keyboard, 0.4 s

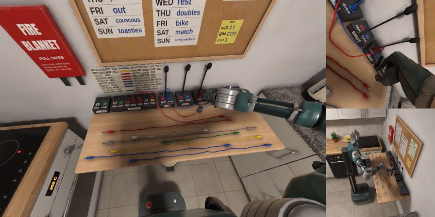R 278 498 428, 43 89 15, -24 -5 97, 8, tips 15 31 125, 15 63 125, 7 44 74, -10 40 66, -21 39 60. Base. Head -7 52. Camera 1541, 0 78 62, 100 0 0

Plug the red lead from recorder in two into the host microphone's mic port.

> d46 f42 s3 k2 e6 j1
